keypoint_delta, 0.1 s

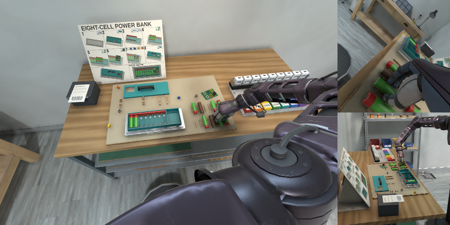R 242 581 342, -13 99 -2, -98 -13 -13, 19, tips 12 23 105, 20 55 105, 5 55 105, -8 34 56, -17 33 50. Base. Camera 613, 0 84 55, 100 0 0

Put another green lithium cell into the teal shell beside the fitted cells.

R500504500499501500499501500t500500500i500500500m500500500r500500499l500501499 B500500500
